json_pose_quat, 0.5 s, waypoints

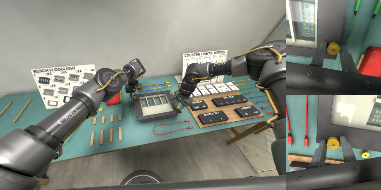R 543 -275 941, 0 0 -100, 86 51 0, 31. L 649 34 941, 0 0 -100, -4 100 0, 31. Base. Camera 130 -4 1531, 67 -3 -74, -5 -100 0
{"right": {"position": [0.543, -0.275, 0.941], "rotation": [0.000, 0.495, 0.869, 0.000], "gripper": 0.031}, "left": {"position": [0.649, 0.034, 0.941], "rotation": [0.000, 0.022, -1.000, -0.001], "gripper": 0.031}, "base": [0.000, 0.000, 0.000]}

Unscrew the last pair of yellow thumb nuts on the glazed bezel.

{"right": {"rotation": [0.000, 0.711, 0.703, 0.000]}, "left": {"position": [0.650, 0.034, 0.941], "rotation": [0.000, -0.249, -0.968, -0.001]}}
